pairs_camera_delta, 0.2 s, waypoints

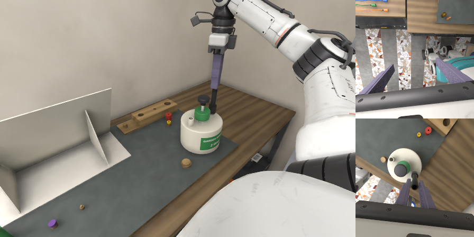R 135 -125 616, 1 82 57, 39 -53 75, 25. L -337 254 -133, 0 82 57, 62 -45 64, 128. Base. Head -51 35. Camera 503, 0 -82 -57

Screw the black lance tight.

R: position x=+1 y=+0 z=+0 rotation rx=-0.1 ry=-42.6 rz=-29.6 | L: position x=-1 y=+0 z=+0 | base forward=+0 left=+0 turn_left=+0.0
